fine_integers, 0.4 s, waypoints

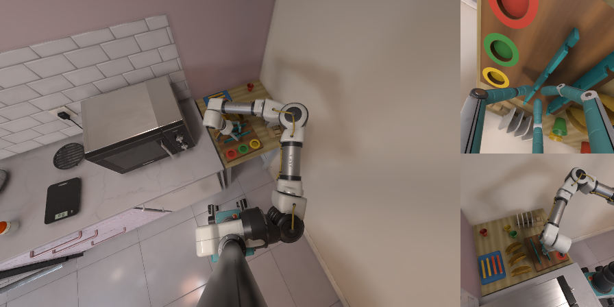R 570 -143 956, 16 -51 -85, 97 24 3, 17, tips 0 -17 199, 11 8 199, -12 8 199. Base. Camera 91 -13 1814, 38 -6 -92, -16 -99 0
57044,-14291,95649,16386,20768,-4335,1688,0,-1661,19881,1072,761,19871,-1213,843,19910,0,0,0

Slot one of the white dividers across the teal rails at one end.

60285,-28413,98799,18229,21499,-3197,2004,0,-1737,19895,1406,886,19929,-1484,857,19923,-10,-10,1
